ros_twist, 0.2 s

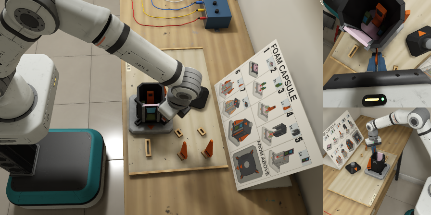R 602 -79 121, -13 12 -98, 69 72 0, 3. Base. Camera 531 -489 911, 5 48 -87, 100 -3 4

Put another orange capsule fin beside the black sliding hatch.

twist: {linear: {x: -0.003, y: 0.001, z: -0.003}, angular: {x: -0.06, y: -0.08, z: 0.00}}
gripper: {position: 0.000}
cmd_vel: {linear: {x: 0.000, y: 0.000}, angular: {z: 0.00}}
